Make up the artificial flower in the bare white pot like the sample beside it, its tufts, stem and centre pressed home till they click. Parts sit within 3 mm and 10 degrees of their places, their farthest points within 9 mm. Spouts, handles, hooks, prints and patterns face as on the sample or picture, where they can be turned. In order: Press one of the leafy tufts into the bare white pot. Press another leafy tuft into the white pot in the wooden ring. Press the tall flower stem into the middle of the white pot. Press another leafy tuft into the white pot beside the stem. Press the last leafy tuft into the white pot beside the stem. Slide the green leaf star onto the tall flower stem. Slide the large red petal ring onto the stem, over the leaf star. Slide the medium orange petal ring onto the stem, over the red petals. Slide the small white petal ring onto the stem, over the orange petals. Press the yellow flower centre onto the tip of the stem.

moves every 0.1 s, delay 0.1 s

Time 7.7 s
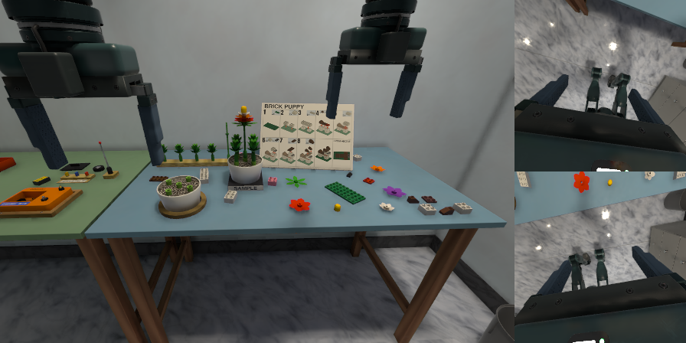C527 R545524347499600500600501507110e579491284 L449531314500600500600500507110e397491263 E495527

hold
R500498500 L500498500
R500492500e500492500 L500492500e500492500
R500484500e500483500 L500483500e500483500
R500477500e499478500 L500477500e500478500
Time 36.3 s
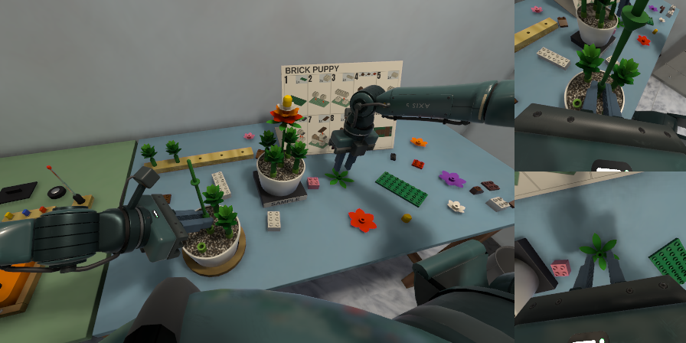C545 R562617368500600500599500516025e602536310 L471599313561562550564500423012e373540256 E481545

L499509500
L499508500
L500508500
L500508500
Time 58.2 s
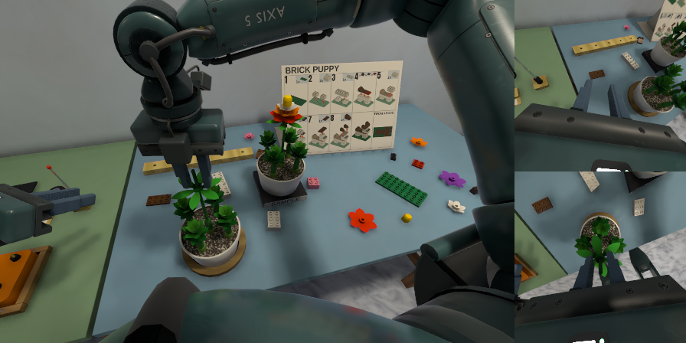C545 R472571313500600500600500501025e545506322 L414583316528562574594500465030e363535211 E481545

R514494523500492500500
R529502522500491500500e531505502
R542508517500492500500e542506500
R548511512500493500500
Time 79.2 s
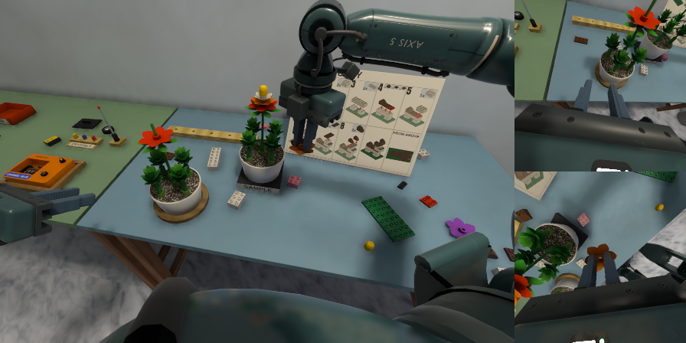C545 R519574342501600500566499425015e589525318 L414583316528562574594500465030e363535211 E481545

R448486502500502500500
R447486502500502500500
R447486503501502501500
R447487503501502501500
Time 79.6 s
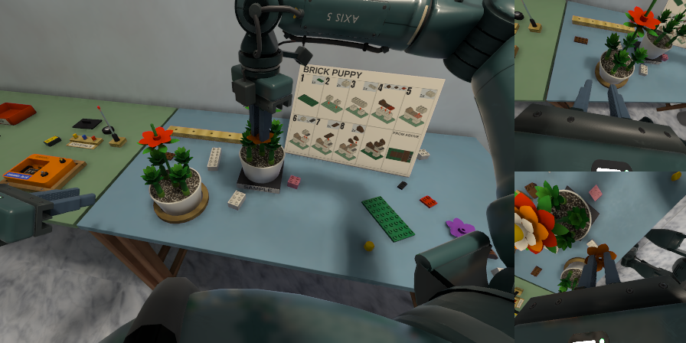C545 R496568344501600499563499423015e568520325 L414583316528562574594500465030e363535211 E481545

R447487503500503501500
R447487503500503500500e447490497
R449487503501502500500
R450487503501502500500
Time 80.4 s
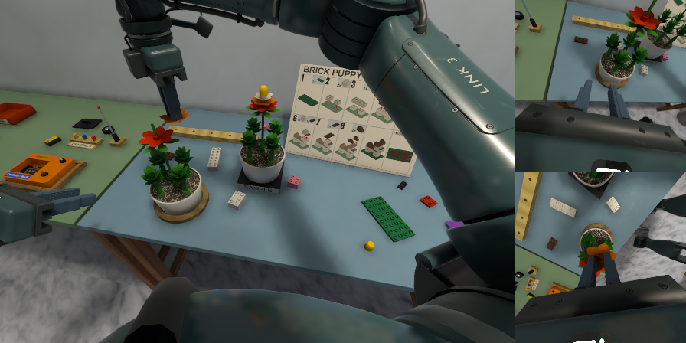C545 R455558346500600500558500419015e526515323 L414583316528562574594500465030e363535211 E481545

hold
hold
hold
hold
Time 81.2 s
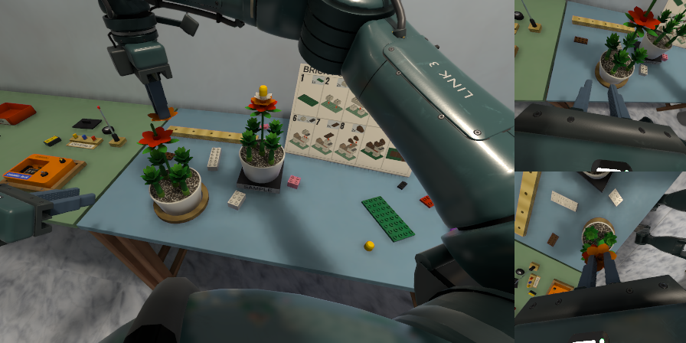C545 R450557346500600499558500418015e520515321 L414583316528562574594500465030e363535211 E481545

R484503498
R491506499
R496508500
R499509500
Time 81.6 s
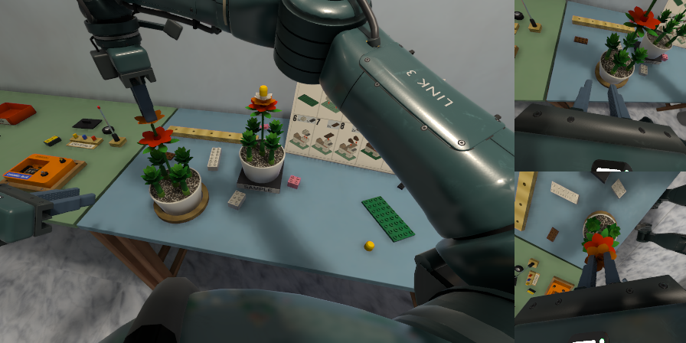C545 R444559346500600500558500418015e513517318 L414583316528562574594500465030e363535211 E481545

R500513500
R500516500
R500516500
R500513500
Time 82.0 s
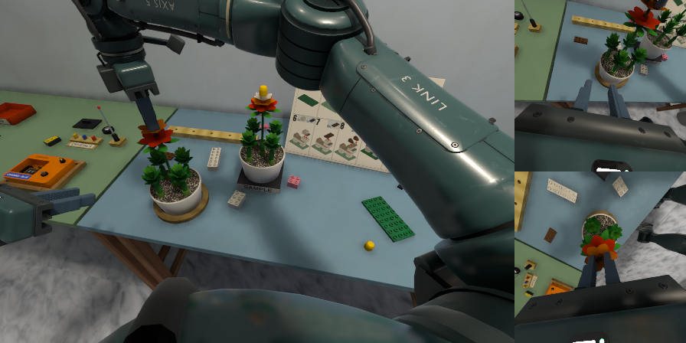C545 R444564346500600500558500418015e513519319 L414583316528562574594500465030e363535211 E481545

R500508500
hold
hold
R500499500500500500510
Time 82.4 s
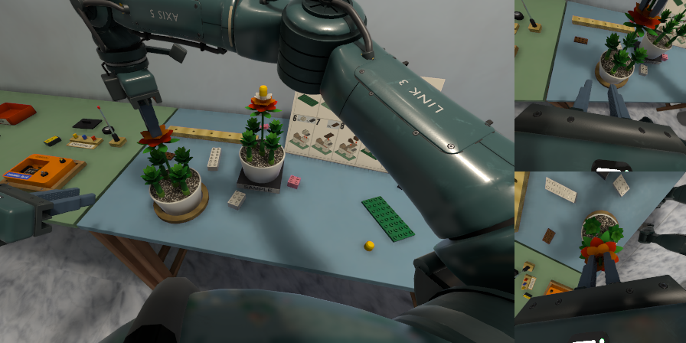C545 R444567346499600500558500418015e514521320 L414583316528562574594500465030e363535211 E481545

R500499500500500500508
R499498500
R500497501
R504492501
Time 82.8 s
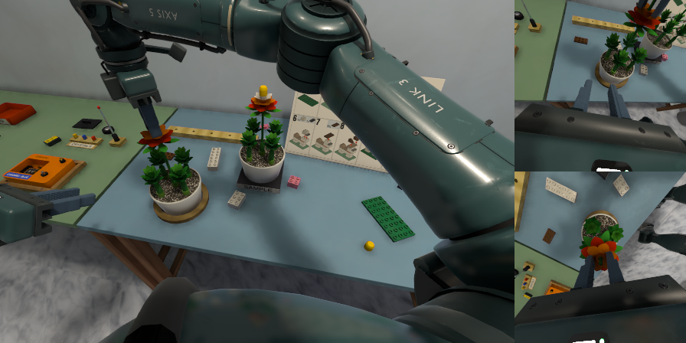C545 R444567346499600500558500418023e514520320 L414583316528562574594500465030e363535211 E481545

R510489501
R523492501500499500500
R537498502500498499500
R547502503500497500500
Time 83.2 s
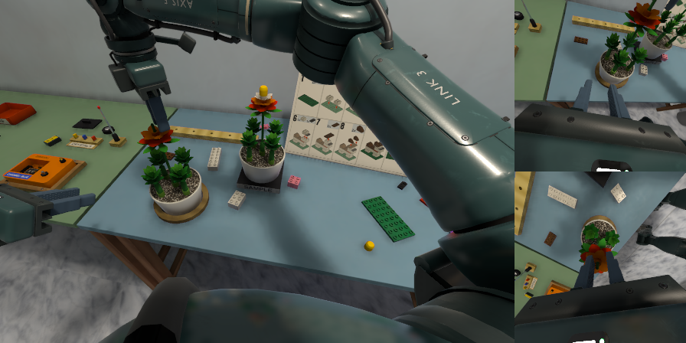C545 R451564346500600500558500419023e519518321 L414583316528562574594500465030e363535211 E481545

R552504502500497500500
R554506500500497500500e556498509
R553507499499497500500
R553509498499497499500
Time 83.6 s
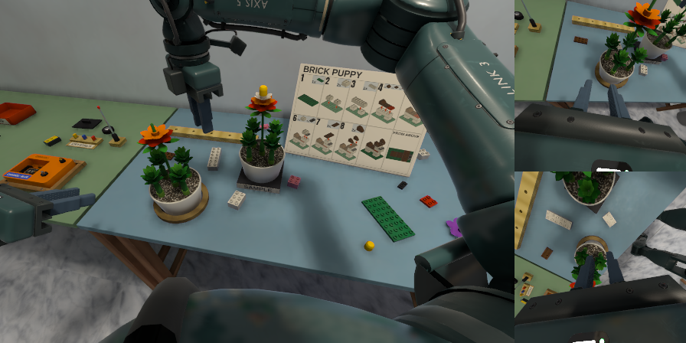C545 R473566346499600501562501422023e542517327 L414583316528562574594500465030e363535211 E481545

R553510498500497499500
R553512496500497499500
R552513494499497500500
R551515494499497500500
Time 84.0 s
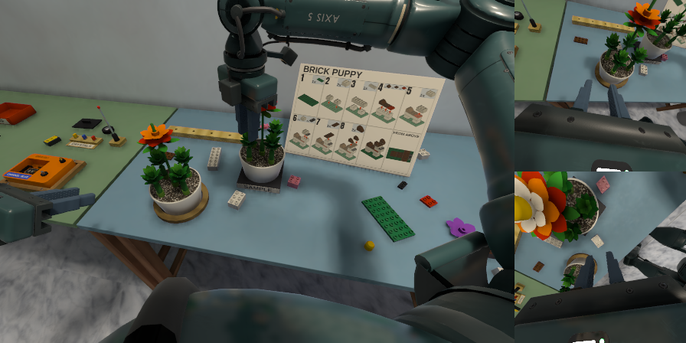C545 R495570345500600501565501424023e565520326 L414583316528562574594500465030e363535211 E481545

R550516493500497499500
R550518491500497499500e546510481
R549519489
R548521488499498500500
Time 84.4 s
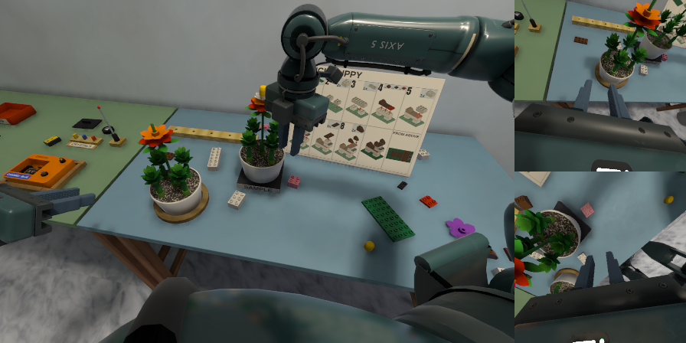C545 R517578341500600501569501427023e586526319 L414583316528562574594500465030e363535211 E481545

R547523487499497500500
R547523486500497499500
R546522485500498499500
R546521484500498499500
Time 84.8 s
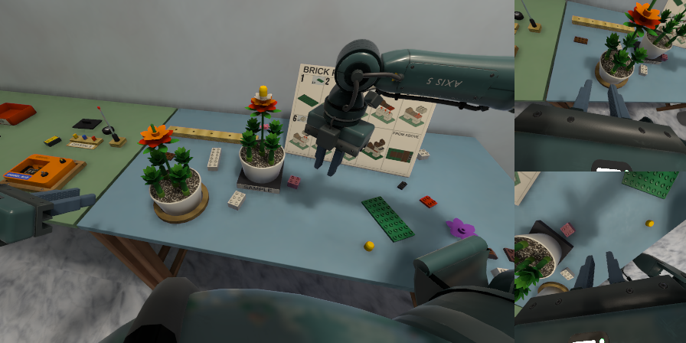C545 R537588335500600500571500430023e604533307 L414583316528562574594500465030e363535211 E481545

R546522483500498500500
R546521482500497500500
R546521481
R545520480499498499500
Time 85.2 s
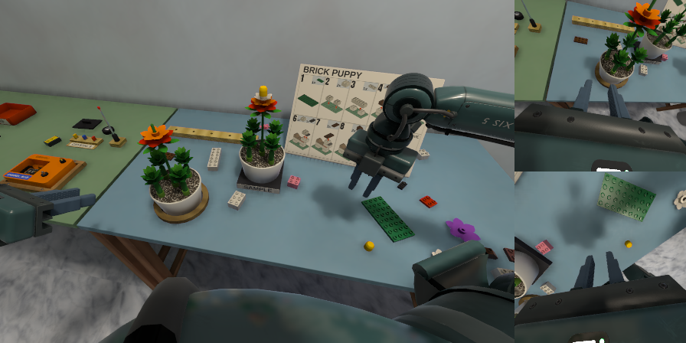C545 R557597327499600501574501433023e618540288 L414583316528562574594500465030e363535211 E481545

R546520479499497499500e516515446
R545519479500497500500e512513445
R545518479500498500500e508509445
R545518478500498499500e504505446
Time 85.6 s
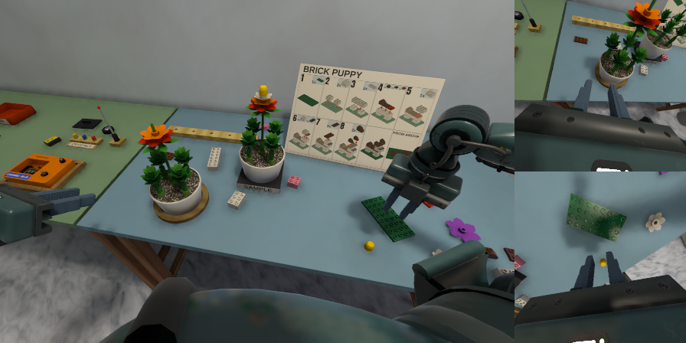C545 R576605318499600500576501435023e625545265 L414583316528562574594500465030e363535211 E481545

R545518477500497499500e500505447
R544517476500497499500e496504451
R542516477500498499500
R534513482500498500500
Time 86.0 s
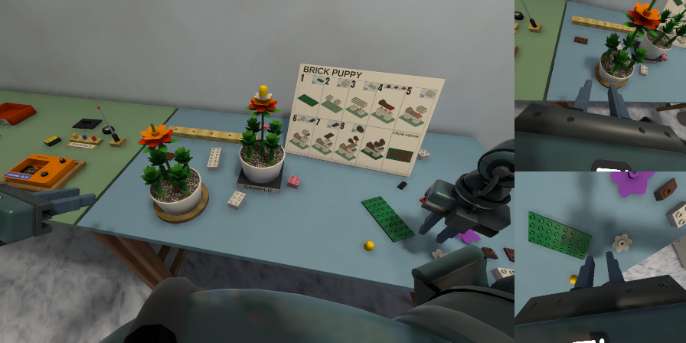C545 R595613308500600500579500438023e625547242 L414583316528562574594500465030e363535211 E481545

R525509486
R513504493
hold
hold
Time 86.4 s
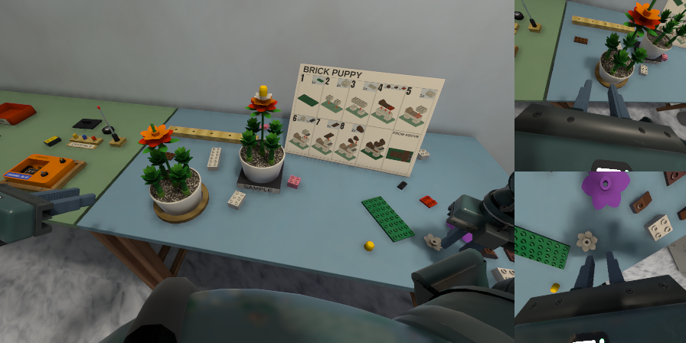C545 R604616303500600500579501439023e623547232 L414583316528562574594500465030e363535211 E481545

hold
hold
R500500507500499500500
R500501514500498500500e503504515
R500501522500498500500
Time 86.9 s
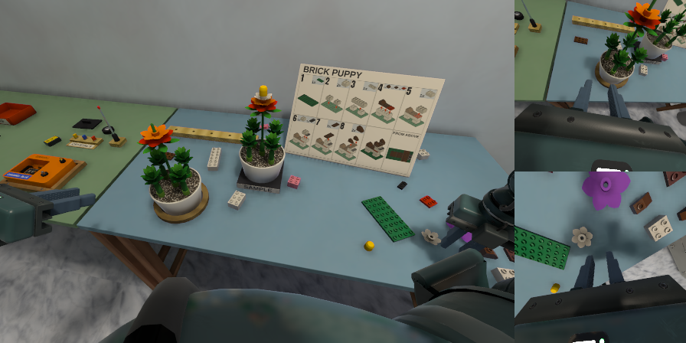C545 R604616304500600500580500440023e623546233 L414583316528562574594500465030e363535211 E481545

R501500526500498500500
R501499524500498500500
R500499518
R500500509
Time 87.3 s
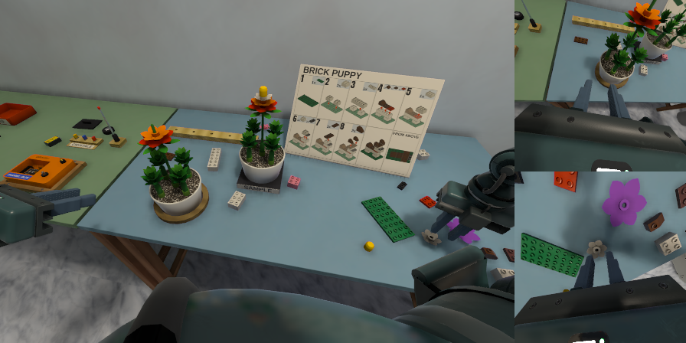C545 R604616314500600500582500442023e625547243 L414583316528562574594500465030e363535211 E481545

R500500503
hold
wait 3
R501500499
hold
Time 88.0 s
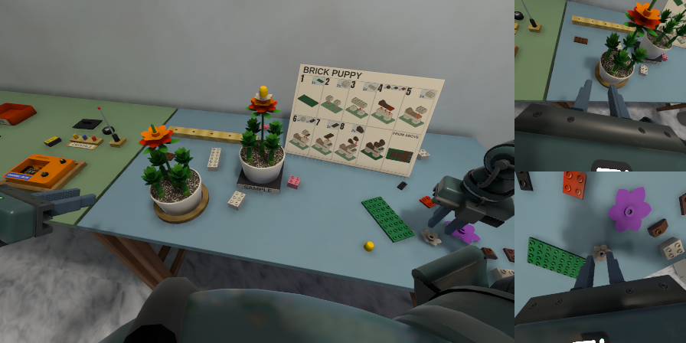C545 R604616316500600500582500442023e626547246 L414583316528562574594500465030e363535211 E481545

hold
hold
R498508498
R496516496500501500500e500503500
R497520496
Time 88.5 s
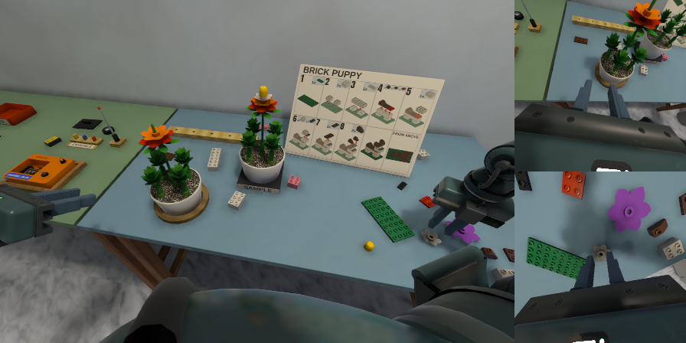C545 R604618316500600500582500442023e626547246 L414583316528562574594500465030e363535211 E481545

R498517498
R499511499
R500504500500500500477
hold
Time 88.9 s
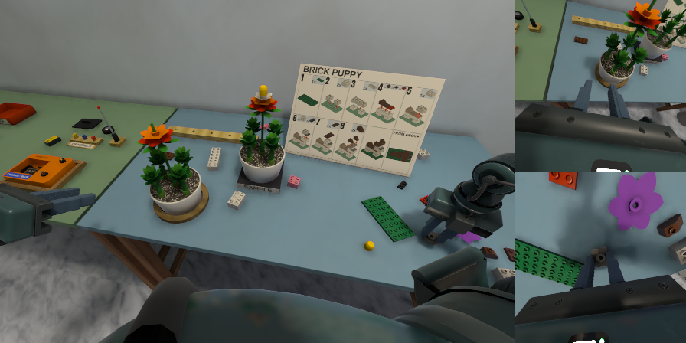C545 R603624315500600500581500442023e626547247 L414583316528562574594500465030e363535211 E481545

R500502500500499500500
R500501500
hold
hold
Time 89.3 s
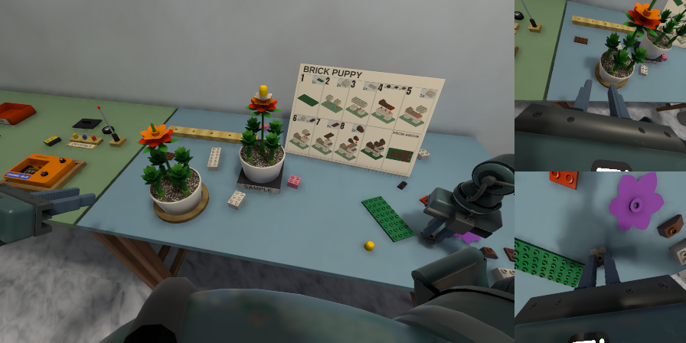C545 R603624315500600500582500442015e626547247 L414583316528562574594500465030e363535211 E481545

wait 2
R497492501
R491484502
R477482504500498500500e500501509
R464486507e501501519
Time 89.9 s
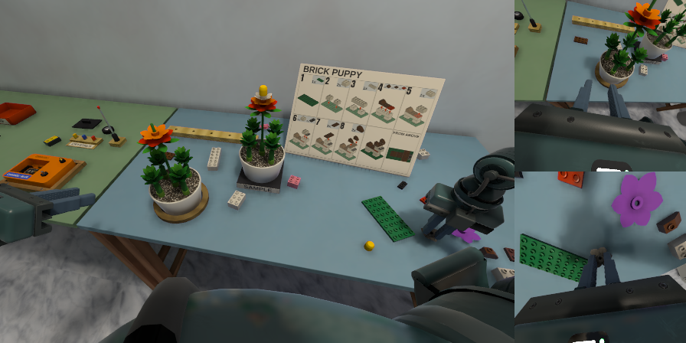C545 R601620315500600500582500442014e626546247 L414583316528562574594500465030e363535211 E481545

R455488509500497500500e500499531
R450487510500497500500e499496538
R448485510500497500500e496496544
R449484510500498501500
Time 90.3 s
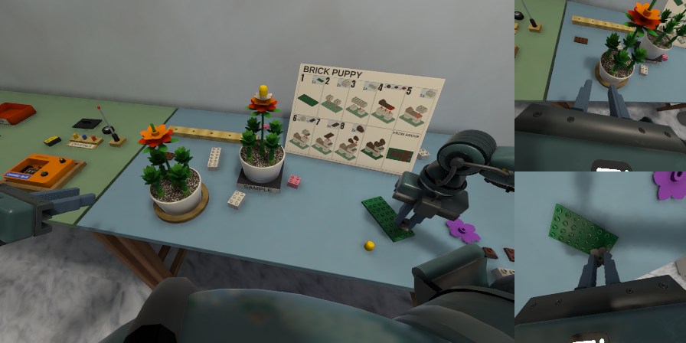C545 R581614319501600501584500446014e626546258 L414583316528562574594500465030e363535211 E481545

R450483510499498501500
R450482510499497501500
R451481510
R451480510500498500500
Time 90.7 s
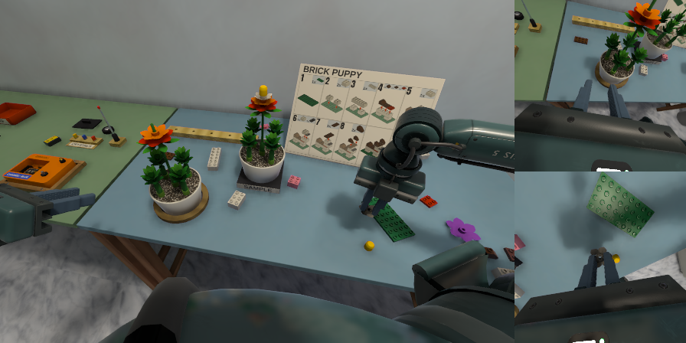C545 R562607323500600500586500449014e622542279 L414583316528562574594500465030e363535211 E481545

R451478510
R452477510500498501500e469482544
R453476509500498501500e466480540
R453476510
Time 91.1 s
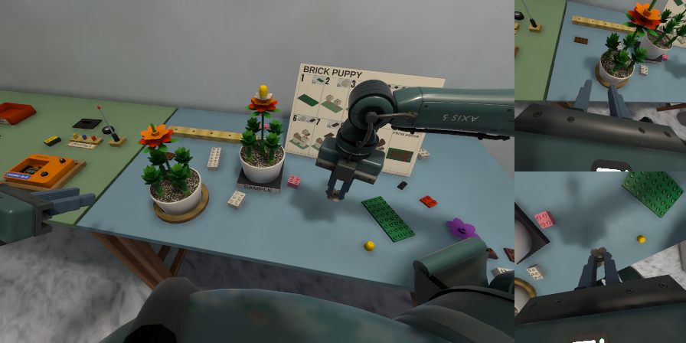C545 R539597328500600500587500451014e610536300 L414583316528562574594500465030e363535211 E481545

R453476509500498500500
R453476509
R453476509501498501500
R453476509e456483522
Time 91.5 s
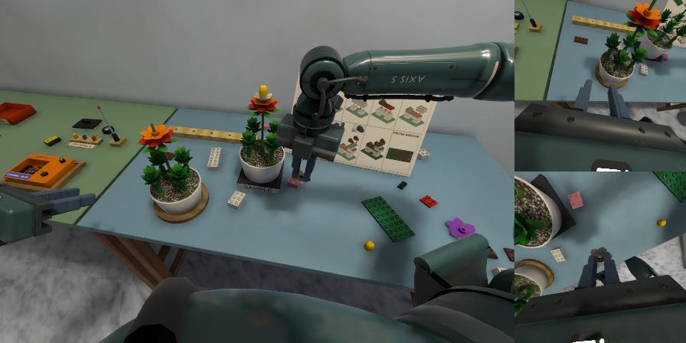C545 R519586332501600500588499453014e594528315 L414583316528562574594500465030e363535211 E481545

R452477509500499500500e455482519
R451477509500498500500e452484516
R452478508e454486512
R452478508e454487508
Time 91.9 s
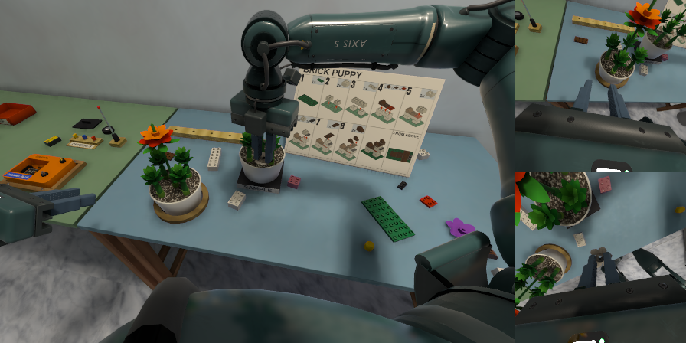C545 R498576336501600500590499456014e574521324 L414583316528562574594500465030e363535211 E481545

R451479508500499501500e452487505
R451480508500498501500e451491503
R451479508501498500500
R451480507501498500500
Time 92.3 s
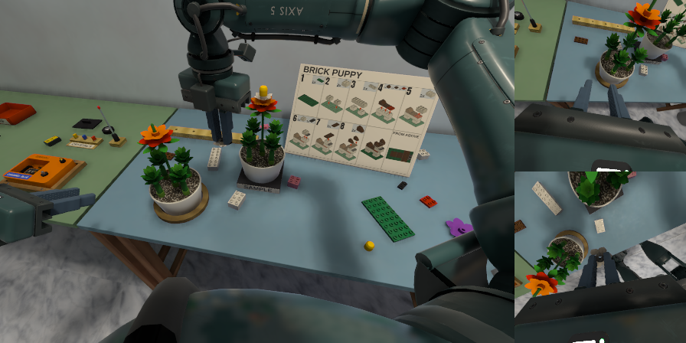C545 R477567340500600499590500457014e553516327 L414583316528562574594500465030e363535211 E481545

R452480507
R454481507500499501500
R463485506500499501500
R473490504501499500500
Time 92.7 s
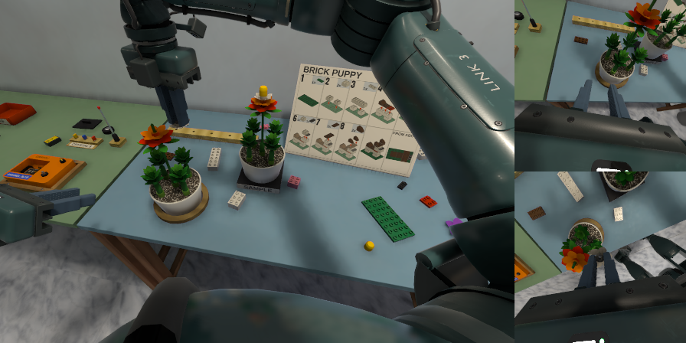C545 R457559343500600499591499459014e531514324 L414583316528562574594500465030e363535211 E481545

R486495503
hold
hold
R501500500
